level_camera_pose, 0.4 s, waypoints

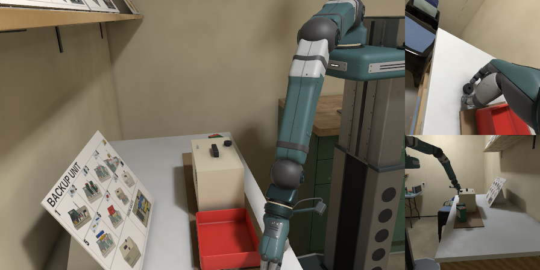R 133 568 586, -2 100 0, -51 -1 -86, 22, tips 15 21 124, 15 73 125, 6 43 75. Camera 587, -2 35 94, 100 5 0
R533642396498600500449499414022t500500500i500500500m500500500

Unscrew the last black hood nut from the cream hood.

R532624401498600500448499415023i500501500
